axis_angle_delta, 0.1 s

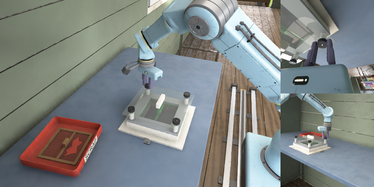R 607 -164 98, 0 1 -100, 90 -44 -1, 25. Base. Camera 337 546 585, 31 -75 -58, -92 -38 0

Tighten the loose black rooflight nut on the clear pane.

position: -0.3 -0.5 -0.1; rotation: 0.00 0.02 -1.00 27.0; gripper: 0.0
base: 0.0 0.0 0.0
